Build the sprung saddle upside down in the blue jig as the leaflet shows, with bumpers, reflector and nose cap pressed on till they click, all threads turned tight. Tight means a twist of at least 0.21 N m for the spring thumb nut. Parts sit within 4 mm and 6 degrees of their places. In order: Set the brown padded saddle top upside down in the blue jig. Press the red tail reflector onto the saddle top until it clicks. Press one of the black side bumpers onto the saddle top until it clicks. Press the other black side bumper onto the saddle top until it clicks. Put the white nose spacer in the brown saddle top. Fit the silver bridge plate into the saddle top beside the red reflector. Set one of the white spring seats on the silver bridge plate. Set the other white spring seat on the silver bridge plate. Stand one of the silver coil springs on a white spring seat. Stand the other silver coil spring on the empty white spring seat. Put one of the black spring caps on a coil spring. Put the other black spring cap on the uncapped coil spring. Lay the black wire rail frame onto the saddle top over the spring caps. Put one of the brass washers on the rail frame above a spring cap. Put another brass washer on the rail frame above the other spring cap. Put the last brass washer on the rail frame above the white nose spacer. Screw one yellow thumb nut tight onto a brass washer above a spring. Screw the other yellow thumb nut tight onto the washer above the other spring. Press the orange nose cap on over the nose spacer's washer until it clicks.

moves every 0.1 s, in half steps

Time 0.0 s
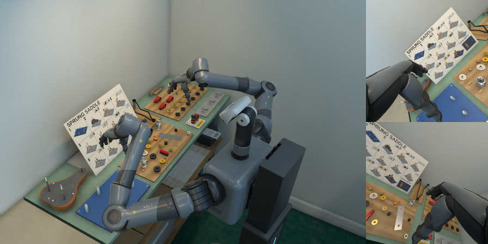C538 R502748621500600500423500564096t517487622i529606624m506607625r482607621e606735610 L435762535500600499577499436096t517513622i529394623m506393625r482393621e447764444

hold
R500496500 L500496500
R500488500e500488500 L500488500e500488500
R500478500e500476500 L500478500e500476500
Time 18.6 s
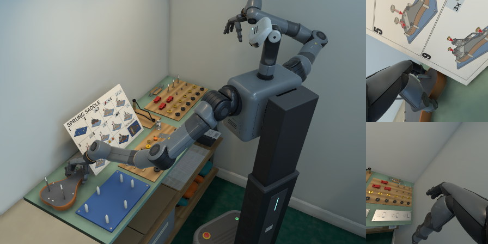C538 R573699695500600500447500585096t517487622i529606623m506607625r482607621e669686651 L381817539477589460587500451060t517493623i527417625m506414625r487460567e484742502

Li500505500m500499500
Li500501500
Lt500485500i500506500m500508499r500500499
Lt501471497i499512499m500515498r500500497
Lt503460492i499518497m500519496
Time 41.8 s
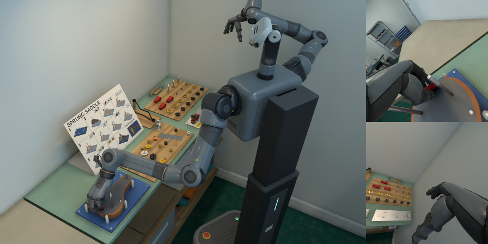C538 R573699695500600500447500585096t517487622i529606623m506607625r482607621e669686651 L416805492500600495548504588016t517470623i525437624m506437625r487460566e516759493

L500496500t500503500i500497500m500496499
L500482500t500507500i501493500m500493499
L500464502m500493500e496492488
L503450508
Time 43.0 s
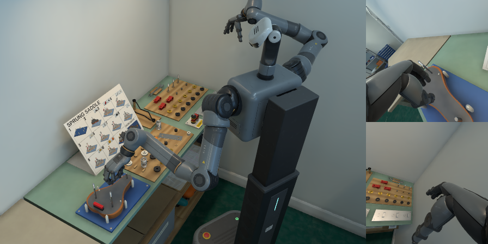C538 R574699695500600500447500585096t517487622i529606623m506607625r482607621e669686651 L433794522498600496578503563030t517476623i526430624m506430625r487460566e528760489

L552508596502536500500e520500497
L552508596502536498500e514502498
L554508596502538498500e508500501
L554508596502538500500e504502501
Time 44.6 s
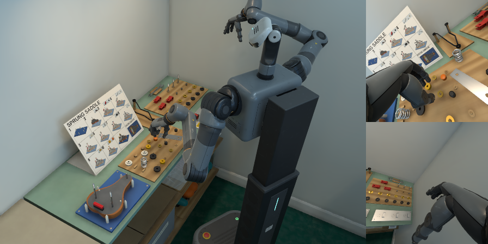C538 R573699695500600500447500585096t517487622i529606623m506607625r482607621e669686651 L480800605500600500590500457030t517476623i526430624m506430625r487460566e518766507

L551506594502536498500e478510558
L551506594502536498500e478508560
L551510590502534498500e480504559
L543522577502530498500
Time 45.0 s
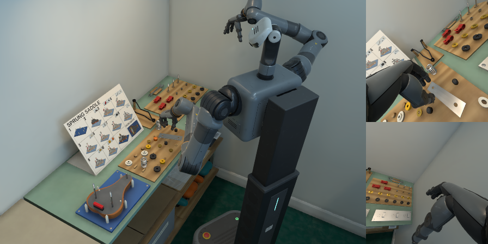C538 R573699695500600500447500585096t517487622i529606623m506607625r482607621e669686651 L491802626501600500576499435030t517476623i526430624m506430625r487460566e513768520

L532534556502524498500
L517538532
L506532511502504500500
L502522502
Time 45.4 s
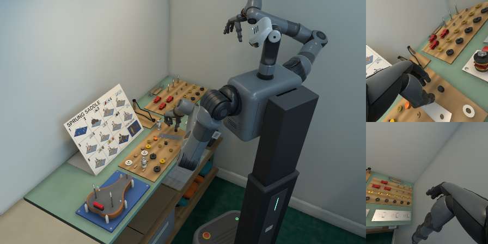C538 R573699695500600500447500585096t517487622i529606623m506607625r482607621e669686651 L496809634501600500568499427030t517476623i526430624m506430625r487460566e512768526

L500514500
hold
hold
hold
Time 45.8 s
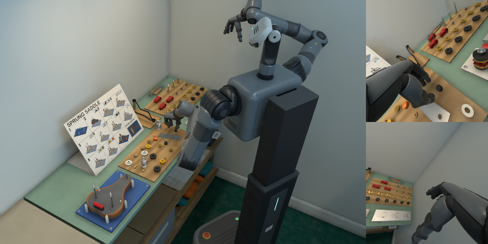C538 R573699695500600500447500585096t517487622i529606623m506607625r482607621e669686651 L496811634501600500568499426030t517476623i526430624m506430625r487460566e513768526

L509510509500508500500
L520520515500518500500
L520522515500518500500
L514520512500514500500
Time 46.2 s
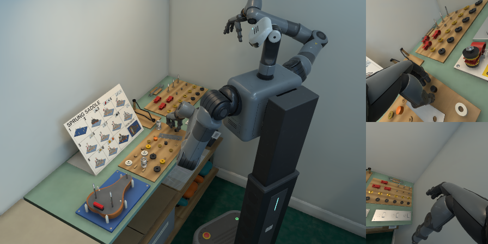C538 R573699695500600500447500585096t517487622i529606623m506607625r482607621e669686651 L499815637501600500560499420030t517476623i526430624m506430625r487460566e512768527

L507518507500508500500
L502518502
L500512500
hold
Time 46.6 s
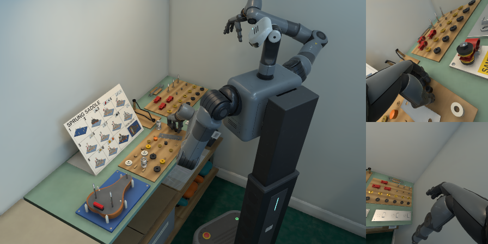C538 R573699695500600500447500585096t517487622i529606623m506607625r482607621e669686651 L500818638501600500558499418030t517476623i526430624m506430625r487460566e512768527

hold
Lt500497500i500502500m500503500
Lt500495500i500504500m500505500
hold
Lt500496500i500504500m500505500
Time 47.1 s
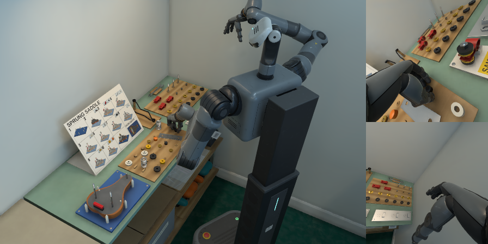C538 R573699695500600500447500585096t517487622i529606623m506607625r482607621e669686651 L500818638501600500558499418024t517473624i525433624m506434625r487460566e512768527

Lt500496500i500504500m500505500
Lt500496500i500504500m500505500
Lt500495500i500504500m500505500
Lt500494500i500504500m500505500
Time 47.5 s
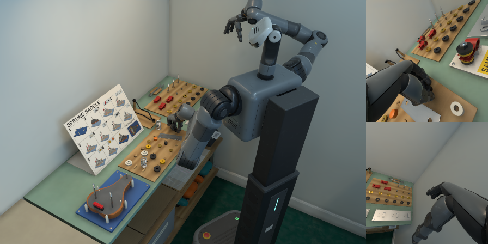C538 R574699695500600500447500585096t517487622i529606623m506607625r482607621e669686651 L500818638502600500558499418017t517472624i525437624m506439625r487460566e512768527

Lt500493500i500504501m500505500
Lt500492499i500504500m500505500
Lt500495499i500505500
Lt500494498i500502499m500502499
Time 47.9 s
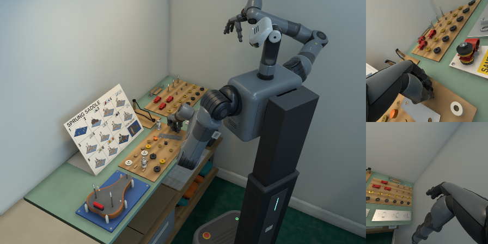C538 R574699695500600500447500585096t517487622i529606623m506607625r482607621e669686651 L500818638502600500558499418011t517470625i525441625m506443625r487460566e512768527

Lt502481494i499508497m500507496r500500499
Lt504468488i499513495m500513493r500500497
L500502500t505460481i499518492m500517490
Lt505462482r500500497
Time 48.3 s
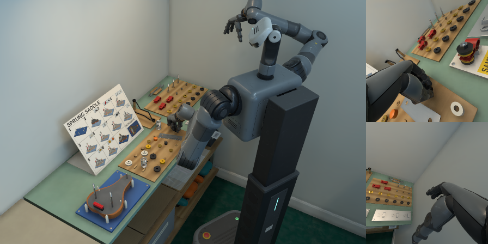C538 R574699695500600500447500585096t517487622i529606623m506607625r482607621e669686651 L500818638502600500558499418008t516467624i525441625m506444625r487460564e512768527

Li498519492r500500497
Lt506464483
Lr500500497
L500500502
